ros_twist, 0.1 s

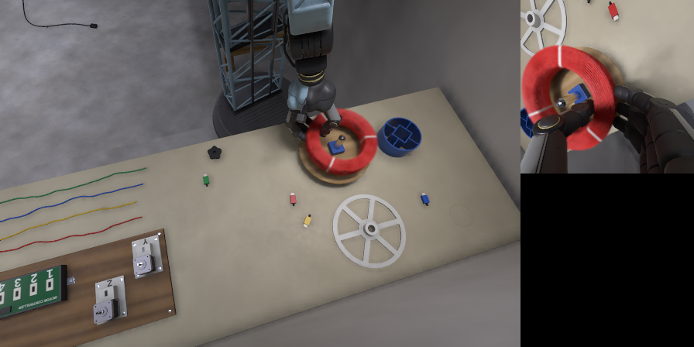R 535 -164 100, 27 9 -96, -77 -57 -27, 31, tips 0 -30 176, 30 19 178, 0 25 178, -30 21 177. Base. Camera 774 -499 726, -29 20 -94, 51 86 2

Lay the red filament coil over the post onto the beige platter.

twist: {linear: {x: 0.003, y: 0.003, z: -0.074}, angular: {x: 0.00, y: 0.00, z: 0.00}}
gripper: {position: 0.017}
thumb: {thumb_x: 0.000, thumb_y: 0.000, thumb_z: 0.000}
index: {index_x: 0.000, index_y: 0.000, index_z: 0.000}
middle: {middle_x: 0.000, middle_y: 0.000, middle_z: 0.000}
ring: {ring_x: 0.000, ring_y: 0.000, ring_z: 0.000}
cmd_vel: {linear: {x: 0.000, y: 0.000}, angular: {z: 0.00}}
